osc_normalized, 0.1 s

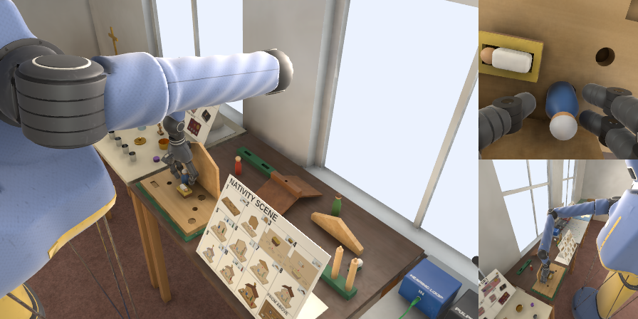R 624 106 59, 11 1 -99, 11 99 2, 46, tips 0 -35 177, 15 33 178, -15 34 178. Base. Camera -199 -813 1048, 63 50 -60, 61 -79 -1

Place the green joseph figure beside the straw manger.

[-0.006, 0.000, 0.069, 0.000, 0.000, 0.000, 0.39, 0.000, 0.000, 0.000, 0.000, 0.000, 0.000, 0.000, 0.000, 0.000, 0.000, 0.000, 0.000]
